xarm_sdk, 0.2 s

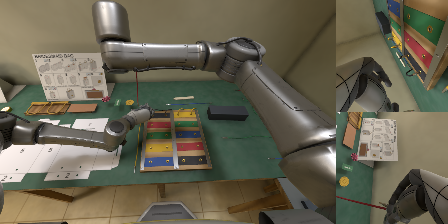R 637 121 361, 44 -40 -80, 67 74 0, 0, tips 18 43 123, 19 58 124, 7 49 68, -11 47 60. L 601 114 123, 91 18 -38, -19 98 0, 23, tips 15 -23 122, 17 -77 124, 6 -47 80, -11 -44 71. Base. Head -2 49. Camera 134 -1 629, 66 -3 -75, -4 -100 0
right.set_servo_cartesian([637.2, 121.0, 361.3, 179.7, 36.4, 137.7])
right.set_gripper_position(0)
right.move_thumb(18.3, 42.9, 122.9)
right.move_index(19.2, 58.4, 124.0)
right.move_middle(7.0, 48.8, 67.6)
right.move_ring(-10.7, 46.7, 59.8)
left.set_servo_cartesian([601.2, 113.7, 122.5, 179.8, 68.0, -169.0])
left.set_gripper_position(185)
left.move_thumb(15.2, -23.5, 122.3)
left.move_index(17.1, -77.4, 123.8)
left.move_middle(6.4, -47.1, 80.0)
left.move_ring(-11.1, -43.6, 70.8)
base.move(0.0, 0.0, 0.0)
head.move(-2.3, 48.6)

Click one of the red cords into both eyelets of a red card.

right.set_servo_cartesian([637.1, 121.0, 361.4, 179.8, 36.4, 137.7])
right.move_thumb(18.3, 53.8, 117.8)
right.move_index(21.2, 48.5, 118.2)
right.move_middle(6.9, 48.9, 67.6)
right.move_ring(-10.8, 46.7, 59.8)
left.set_servo_cartesian([601.1, 113.9, 122.6, 179.8, 68.0, -169.0])
left.set_gripper_position(186)
left.move_thumb(15.5, -23.3, 122.3)
left.move_middle(6.6, -47.5, 79.7)
left.move_ring(-11.1, -43.5, 70.1)
